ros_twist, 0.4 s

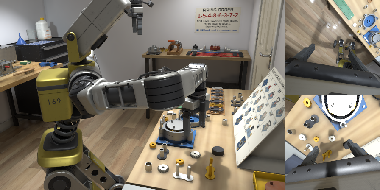R 418 -229 936, 0 0 -100, 83 55 0, 93. L 339 340 1229, 0 0 -100, 0 -100 0, 110. Base. Camera 54 -972 1366, 21 91 -35, 97 -24 -3

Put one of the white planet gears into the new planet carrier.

right_twist: {linear: {x: 0.005, y: -0.027, z: -0.141}, angular: {x: 0.00, y: 0.01, z: -1.20}}
right_gripper: {position: 0.093}
left_twist: {linear: {x: 0.000, y: 0.000, z: 0.000}, angular: {x: 0.00, y: 0.00, z: 0.00}}
left_gripper: {position: 0.110}
cmd_vel: {linear: {x: 0.000, y: 0.000}, angular: {z: 0.000}}
